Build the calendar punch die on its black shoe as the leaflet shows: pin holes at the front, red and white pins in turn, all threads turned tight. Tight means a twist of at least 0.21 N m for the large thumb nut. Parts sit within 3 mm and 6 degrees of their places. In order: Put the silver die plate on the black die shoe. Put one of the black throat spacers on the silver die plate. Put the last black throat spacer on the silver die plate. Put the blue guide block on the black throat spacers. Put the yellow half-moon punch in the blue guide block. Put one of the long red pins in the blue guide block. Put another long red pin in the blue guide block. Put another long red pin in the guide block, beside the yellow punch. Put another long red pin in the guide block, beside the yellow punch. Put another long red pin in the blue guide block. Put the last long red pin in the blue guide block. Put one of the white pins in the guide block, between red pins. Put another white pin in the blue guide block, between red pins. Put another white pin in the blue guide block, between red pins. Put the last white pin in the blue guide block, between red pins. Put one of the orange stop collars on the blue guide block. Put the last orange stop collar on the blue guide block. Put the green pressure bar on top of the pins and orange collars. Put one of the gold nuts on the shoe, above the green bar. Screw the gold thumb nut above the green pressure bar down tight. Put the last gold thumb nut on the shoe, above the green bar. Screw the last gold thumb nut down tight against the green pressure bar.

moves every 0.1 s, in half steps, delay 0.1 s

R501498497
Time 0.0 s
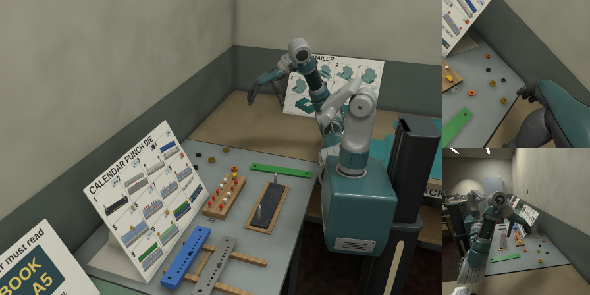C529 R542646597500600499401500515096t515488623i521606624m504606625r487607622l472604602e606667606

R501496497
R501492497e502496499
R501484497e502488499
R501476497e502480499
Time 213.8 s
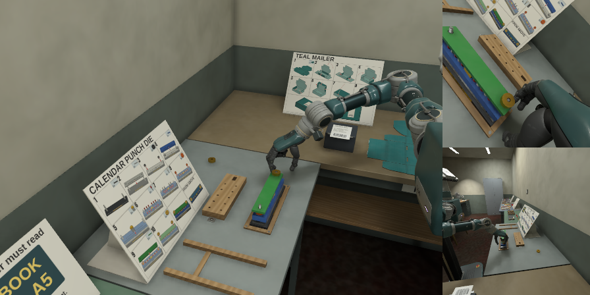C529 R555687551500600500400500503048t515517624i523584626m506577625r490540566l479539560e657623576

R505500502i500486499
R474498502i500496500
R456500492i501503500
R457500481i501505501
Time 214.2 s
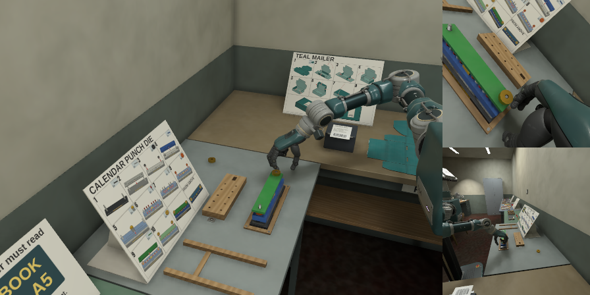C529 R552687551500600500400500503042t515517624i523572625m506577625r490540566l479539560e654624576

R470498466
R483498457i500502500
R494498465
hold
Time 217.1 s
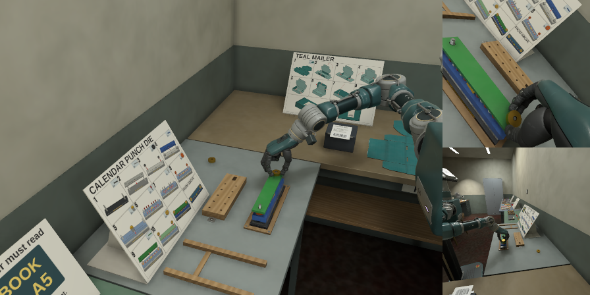C529 R547688544500600500400500503021t515529624i524564625m506567625r490540566l479539559e647627577

Ri498490497r500500497l501501497
R502498499500514500500r500500497
R502498499500530500500t503524492i498489497m500488496r500500497l501500498
R502498499500544500500t503527490i498487496m500486495r500500497l500500498
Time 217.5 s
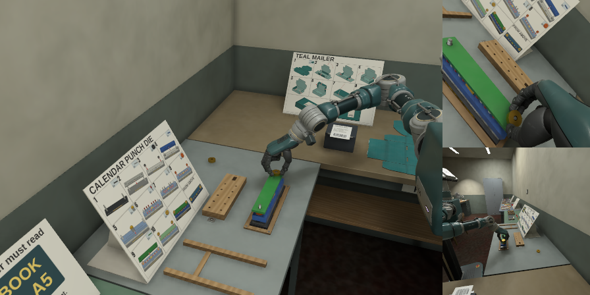C529 R547688544500600500401500513020t514530624i523563625m506567625r490540562l479540556e646628577

R502498499500552500500t504530488i498486495m500484493r500500497l500500498
R502498499502558499500r500501497l500500498
R503498501502558499500r500501497l500501498e456496501
R503498501500558500500l500501498
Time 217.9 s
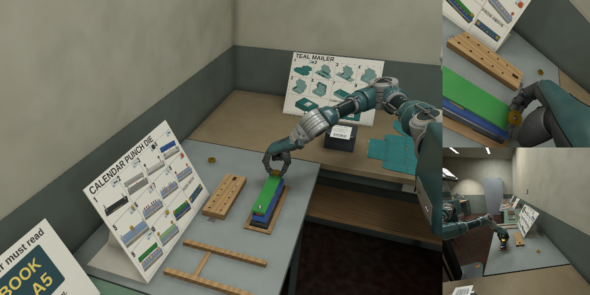C529 R547688543500600500413500550019t514530624i524563625m507567625r490541558l479540553e638629577

R503498501500558500500e444474498
R504498500502558499500r500501499l500501499
R505498502502558499500
R505498502502558499500
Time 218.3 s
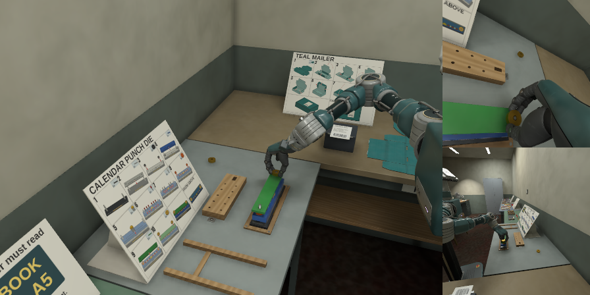C529 R547688543500600500441500581020t514530624i524563625m507567625r490542557l478541551e626626575

R505498502499558498500t505529488r499501499
R505498502499558498500
R507498501501558497500
R507498501501546497500
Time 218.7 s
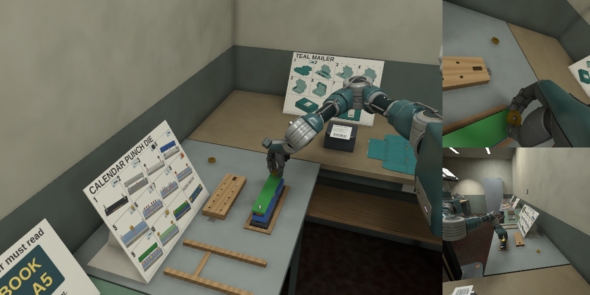C529 R547688543500600500478500598020t514530624i525563625m507567625r490542556l478542551e615628572

R507498501501530497500
R509498500500522500500
R509498500500520500500t508530487r500501500
R509498500499520498500
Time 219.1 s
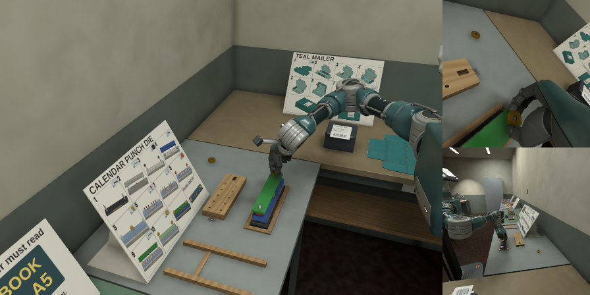C529 R547688543499600500496500600019t512530624i525563625m507567625r490542556l478542551e611629571

R507498501501522497500
R507498501501522497500
R504498498500496500500t510530487
R504498498
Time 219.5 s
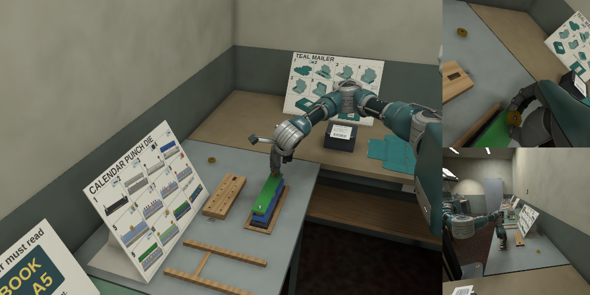C529 R547688543500600501504499600019t512530624i525562625m507566625r490543556l478542551e609630570

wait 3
Rt507523492i497490497m499488496
R504496498t502508498i499497499m500496499
Rt500499500i500501500m500501500
R504496498t500499500i500501500
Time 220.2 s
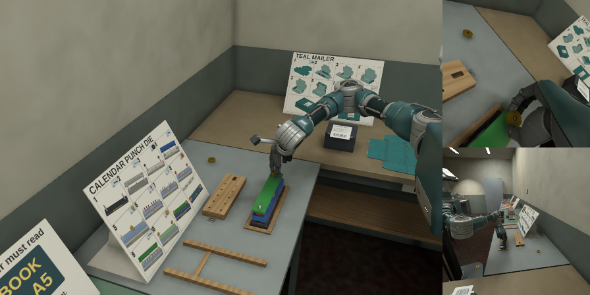C529 R547688543499600501502499600022t513528624i525563625m507567625r490543556l478542551e610630570

R504496498t501499500i500502500m500502500
R501492497t501499500i500502500m500502500
R498476501t501495500i500505500m500506500r500499501l500499501
R488458508500498500500t501488500i499512500m500511500r500500503l500499504
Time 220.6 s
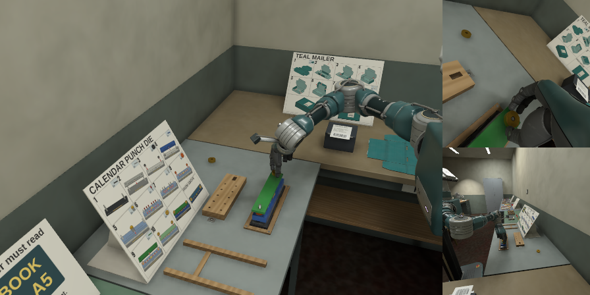C529 R547685544499600500502500600028t514525624i525567625m507570625r490543556l478541552e610629570

R470448526500486500500t501487500i499513500m500512500r500499504l500499503
R449450542500472500500t501491500m500507500l501498503
R432462557500460500500i499504500r500497504l501498503
R424478564500454500500t500499500r500498504l501499503e514484506
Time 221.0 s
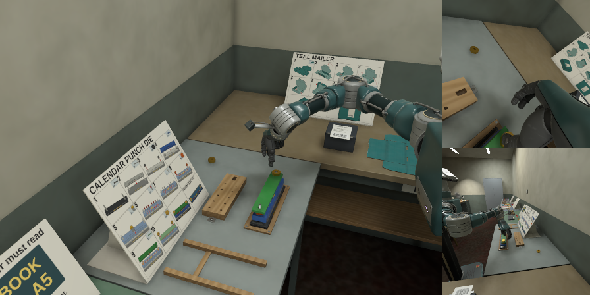C529 R537676552500600500484500599052t515513624i524580625m507581625r490541561l478539556e612625571

R420490568500450500500e512490507
R421496570501448502500i500501500r500500502l501500502e506496504
R421500570501448502500r500500502e500502500
R419498571501448502500e489502496
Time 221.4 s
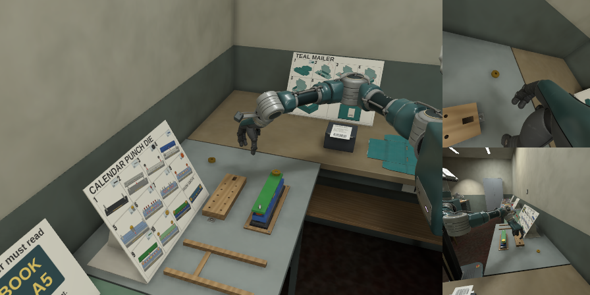C529 R520674568501600499450501586053t515512624i524581625m507581625r490540565l479538559e612624572

R418500569501448502500e479504493
R420504568501450502500l500501501e470504488
R424514564501452502500
R430526558501452502500
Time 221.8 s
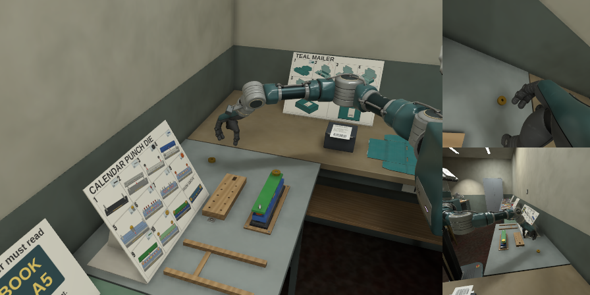C529 R503676582501600499422502563053t515512624i524581625m507581625r490540566l479539560e605624569

R443546548501456502500
R456558537502460504500
R469568524502474504500
R482570513501488502500
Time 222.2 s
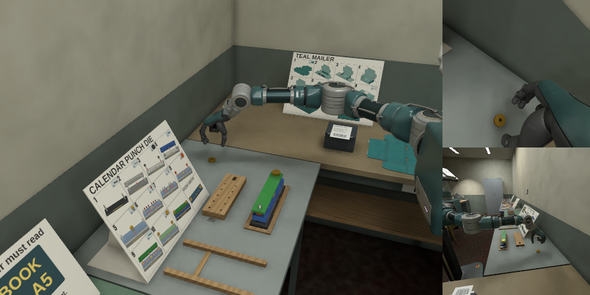C529 R493687592501600500408501539053t515512624i524581625m507581625r490540566l479539560e595631562

R493566503
R497554499501498502500
R501532497
hold
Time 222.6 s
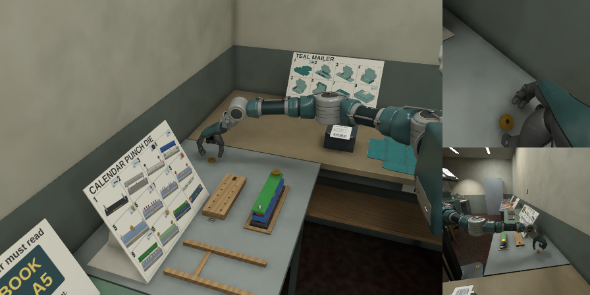C529 R491699593501600500407501537053t515512624i524581625m507581625r490540566l479539560e592637559

hold
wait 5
R505496496
hold
hold
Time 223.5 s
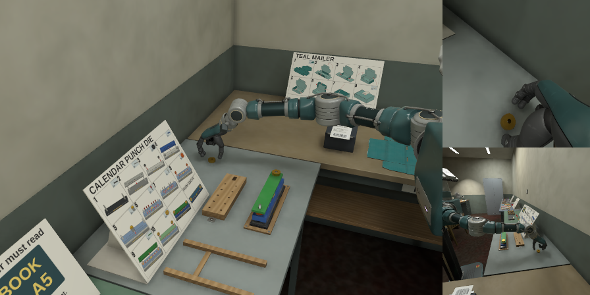C529 R491698592501600500407500537053t515512624i524581625m507581625r490540566l479539560e592637560

hold
R503506496t500505500i500495500m500495500
R505514496
R505518496t500505500i500495500m500495500
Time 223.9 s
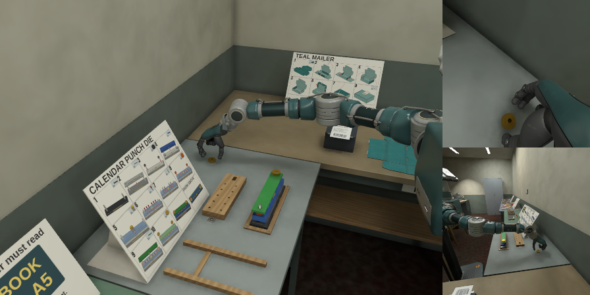C529 R492700592501600500407500537046t515516624i524577625m507577625r490540566l479539560e592638559

R503516496t500504500i500495500m500495500
R503510496t500504500i500495500m500495500
R503506496t500504500i500496500m500495500
R504502498t500504500i500496500m500495500
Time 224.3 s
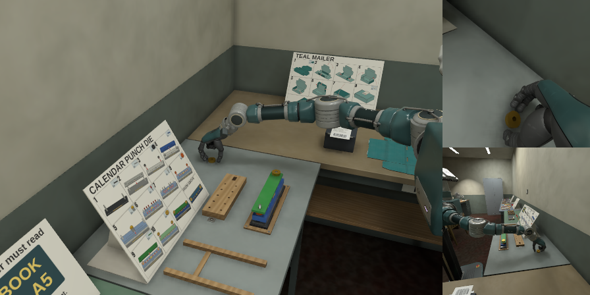C529 R492703592501600500407500537036t515520624i524571625m507571625r490540566l479539560e592639559

Rt500504500i500496500m500495500
R503498496t500504500i500496500m500495500
Rt500504500i500496500m500495500
Rt500504500i500496500m500495500
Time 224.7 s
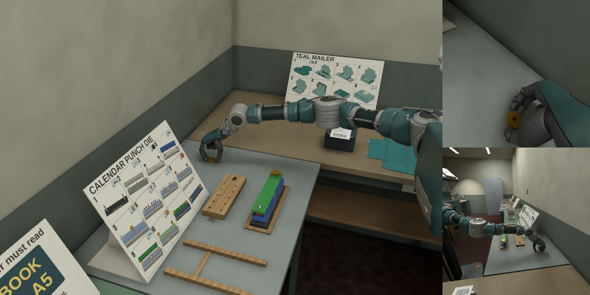C529 R492703592501600500407500537026t515525624i524567625m506565625r490540566l479539560e592639559

Rt500504500i500496500m499500500
Rt500499500i500496500
R504496494i500495500
R510484480500498500500t500503500i499500500m501499500
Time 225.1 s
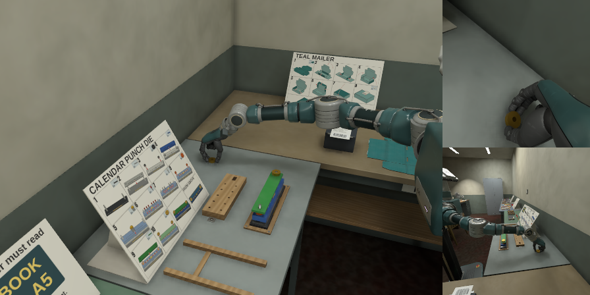C529 R492703592501600500407500537024t515524625i524562626m506566625r490540566l479539560e592639559

R519470462500496500500t500508499i499499499m501497499r500501499l500500499e530478525
R528462435500490500500t500509498i499499499m500496498r500500497l500500497
R538466413500484500500t500508498i500497499m500495498r500500497l501500497
R542472399498480501500t501507498i500497499m500496499r500500497
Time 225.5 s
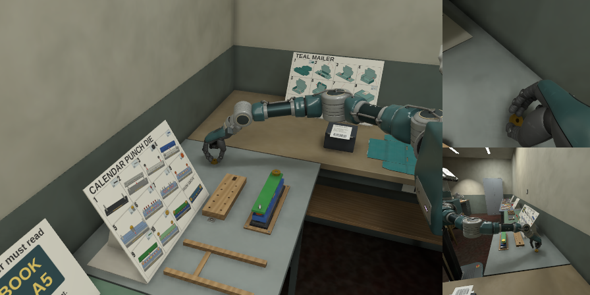C529 R497697580500600501405500531012t515533623i523560624m506562624r490540563l479539557e602634566

R535478416498484501500t500500501i501498501m500498501r500500503l500500502
R517488454t500499502m500498502
R504496485499498498500i500498501m500498501
Rt500503500i500495500m500496500
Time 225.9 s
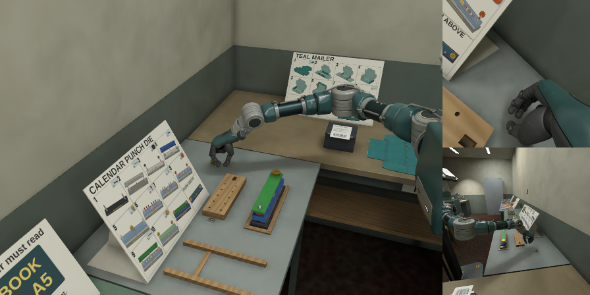C529 R501694569500600500403500524009t515534624i524558625m506559625r490540566l478539559e607633569

Rt500505500i500495500m500495500
Ri500495500m500495500
Rt500504500i500496500m500495500
R502498499t500497500i500504500m500504500
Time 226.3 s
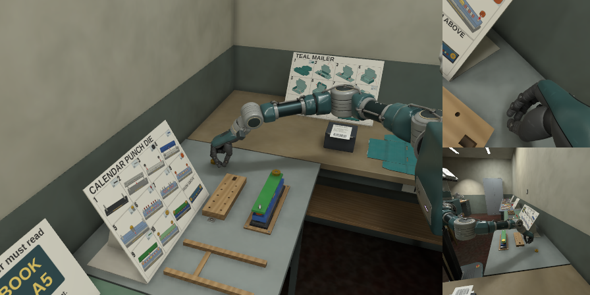C529 R501694569501600500403500524000t515539624i524552626m506553625r490540566l478539559e606633568

R498500505500502500500t500491500i500510500m500511500
R495500513500504500500t500485500i500517500m500516500
R493500523500506500500t500483500i500519500m500518500
R490500529501506502500t500482500i500518500m500518500
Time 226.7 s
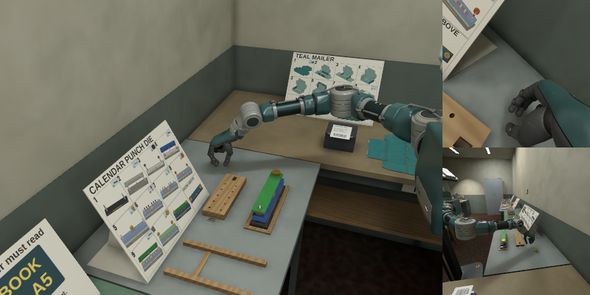C529 R500695572501600500404501526028t515525624i524568626m506569625r490540566l478539559e605633568

R487502537501508502500i500512500
R487502542500508500500
R485502543500508500500
R486502540501508502500
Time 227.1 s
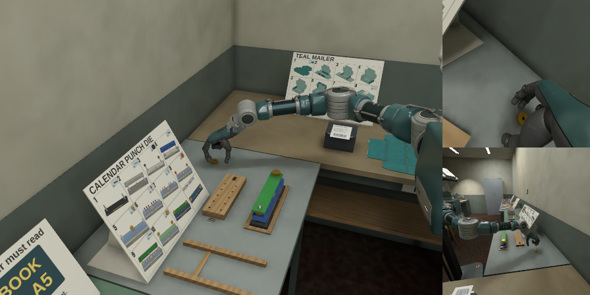C529 R496696581501600500405501532052t515513624i524580626m506581625r490540566l478539559e601634566

R486504536501508502500
R490504534502508499500
R492506524
R496506515501504502500
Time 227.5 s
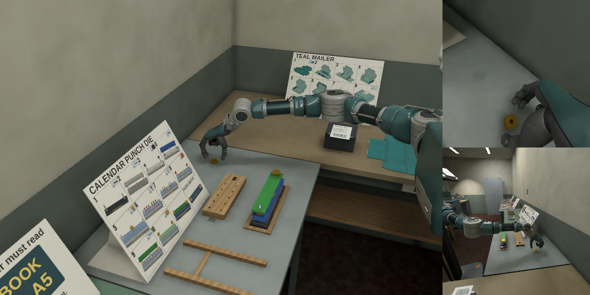C529 R494697589501600500407501536053t515513624i524580626m506581625r490540566l478539559e597636563

R499504507501502502500
hold
hold
hold
R506508495t500506500i500495500m500495500
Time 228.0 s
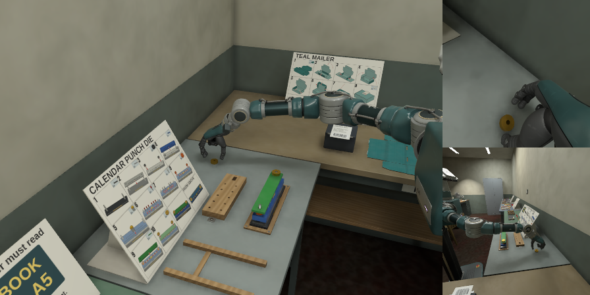C529 R493698590500600500407500537053t515513624i524580626m506581625r490540566l478539559e596636562

R508518494
R506520495i500495500m500495500
R503516496t500504500i500494500m500495500
R503514496t500504500i500494500m500495500
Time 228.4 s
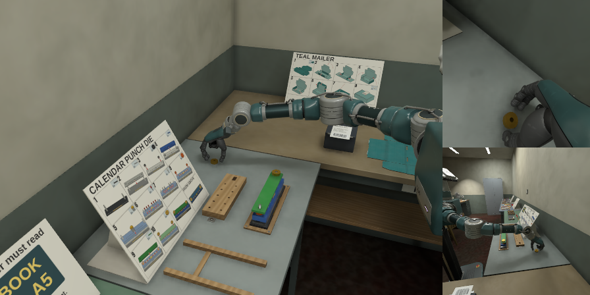C529 R494701590500600500407500537042t515518624i524575626m506575625r490540566l478539559e596638562

R503510496i500494500m500495500
Rt499504500i500494500m500495500
Rt499504500i500494500m500495500
Rt500504500i500494500m500495500
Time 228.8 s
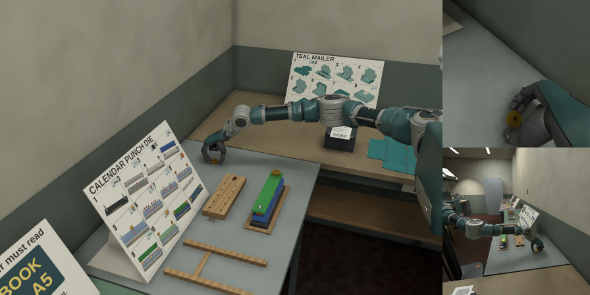C529 R494704590500600500407500537030t515523624i524567626m506569625r490540566l478539559e596639562

Rt500505500i500494500m500495500
Rt500505500i500493500m500495500
Rt500501500i500498500m500499500
Rt501507498i499497498m500497498r500500499
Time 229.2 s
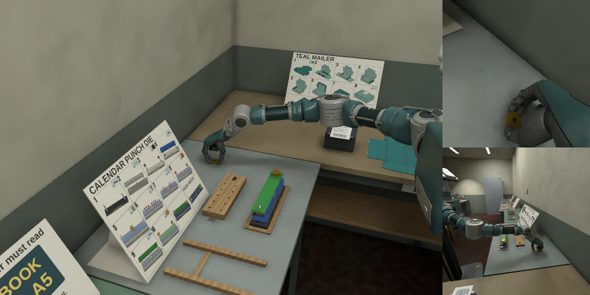C529 R494703590500600500407500537023t515525625i524561626m506565626r490540566l478539559e596639562

Rt501513496i498495497m500495497r500500497l501500497
Rt501516495i498493497m500493497
R504494494t501514496i499493498r500500497
R508484480500498500500i499492498r500500497l501500498
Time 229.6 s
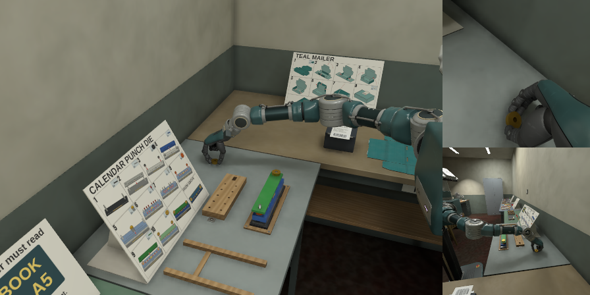C529 R494704590500600500407500537021t515527624i523561625m507565625r490540563l479539557e596639562

R517470463500494500500l501500498e522480518
R528464438500490500500r500500497l500500498
R535466416500484500500
R538470404500482500500r500501497l500500498
